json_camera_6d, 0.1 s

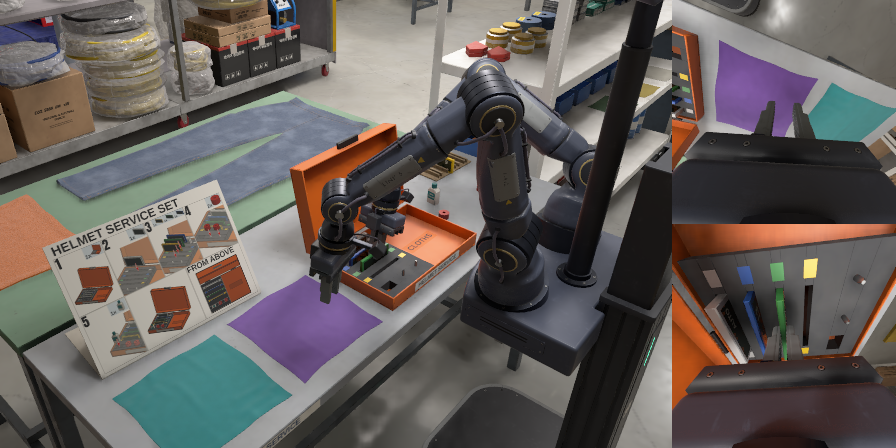R 100 75 1574, -16 91 38, 74 36 -56, 7. L -13 140 1250, -9 81 58, -46 48 -75, 25. Base. Camera 976, 0 -84 -54
{"right": {"position": [0.100, 0.075, 1.574], "rotation": [0.650, -0.191, 0.735, 0.743, 0.363, -0.563], "gripper": 0.007}, "left": {"position": [-0.013, 0.140, 1.250], "rotation": [0.883, 0.333, -0.330, -0.460, 0.479, -0.747], "gripper": 0.025}, "base": [0.000, 0.000, 0.000]}

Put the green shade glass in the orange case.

{"right": {"position": [0.100, 0.082, 1.579], "rotation": [0.651, -0.192, 0.735, 0.742, 0.364, -0.563], "gripper": 0.000}, "left": {"position": [-0.013, 0.140, 1.250], "rotation": [0.883, 0.333, -0.330, -0.460, 0.479, -0.748], "gripper": 0.025}, "base": [0.000, 0.000, 0.000]}
